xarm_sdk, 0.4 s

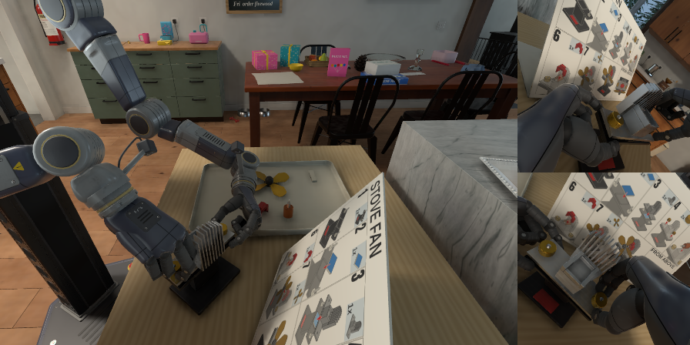R 538 -58 113, 0 0 -100, 100 4 0, 25, tips 14 27 124, 24 66 125, 6 66 125, -10 40 65, -21 39 59. L 561 60 83, -19 -97 -17, -98 20 0, 28, tips 16 -19 124, 16 -79 125, 7 -45 63, -10 -43 56, -22 -42 51. Base. Camera 801 -249 497, -37 74 -56, 90 45 -1
right.set_servo_cartesian([538.5, -58.3, 113.2, 179.9, 0.1, 92.3])
right.set_gripper_position(217)
right.move_thumb(14.0, 26.7, 124.3)
right.move_index(24.3, 66.0, 125.0)
right.move_middle(5.8, 66.4, 125.5)
right.move_ring(-9.9, 40.0, 65.0)
right.move_little(-21.3, 39.5, 58.6)
left.set_servo_cartesian([561.0, 60.0, 83.4, 179.7, -80.2, -101.1])
left.set_gripper_position(251)
left.move_thumb(16.5, -18.6, 124.3)
left.move_index(16.1, -78.9, 125.3)
left.move_middle(6.6, -45.1, 62.5)
left.move_ring(-10.3, -42.9, 55.8)
left.move_little(-21.8, -41.9, 50.6)
base.move(0.0, 0.0, 0.0)

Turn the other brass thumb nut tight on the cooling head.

right.set_servo_cartesian([538.8, -58.6, 112.8, 180.2, -0.1, 71.8])
right.set_gripper_position(14)
right.move_thumb(16.1, 43.8, 120.0)
right.move_index(22.8, 57.6, 123.5)
right.move_middle(6.0, 57.0, 122.9)
right.move_ring(-10.2, 40.3, 64.1)
right.move_little(-20.6, 39.5, 58.4)
left.set_servo_cartesian([560.9, 59.8, 83.8, 179.2, -80.2, -100.5])
left.set_gripper_position(118)
left.move_thumb(19.5, -52.6, 113.3)
left.move_index(19.4, -44.7, 115.2)
left.move_middle(6.6, -44.3, 63.0)
left.move_ring(-10.5, -43.2, 55.6)
left.move_little(-21.4, -41.9, 50.5)
base.move(0.1, -0.1, 0.0)
